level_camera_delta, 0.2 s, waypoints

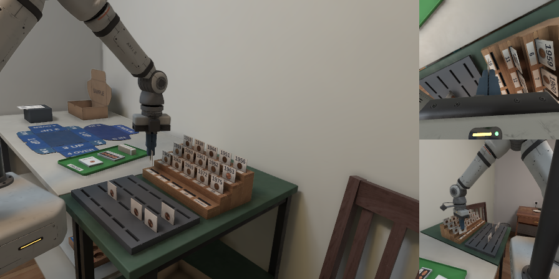R -167 315 888, -1 100 -1, 91 1 41, 1. Base. Camera 1238, 2 28 96, 100 -8 0

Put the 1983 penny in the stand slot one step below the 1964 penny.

R510518511501468500503
